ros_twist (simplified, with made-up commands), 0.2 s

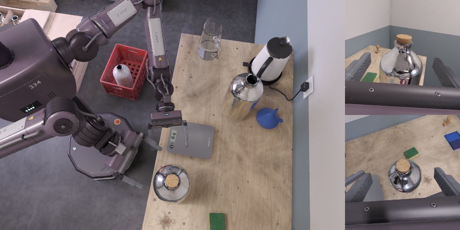R 552 192 1360, 64 36 -68, 48 -88 -1, 110. L 511 294 1237, 88 -48 -4, -48 -88 1, 110. Camera 691 188 2100, -29 20 -94, 57 82 0

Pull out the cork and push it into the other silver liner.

right_twist: {linear: {x: 0.000, y: 0.000, z: 0.000}, angular: {x: 0.00, y: 0.00, z: 0.00}}
right_gripper: {position: 0.110}
left_twist: {linear: {x: 0.000, y: 0.000, z: 0.000}, angular: {x: 0.00, y: 0.00, z: 0.00}}
left_gripper: {position: 0.110}
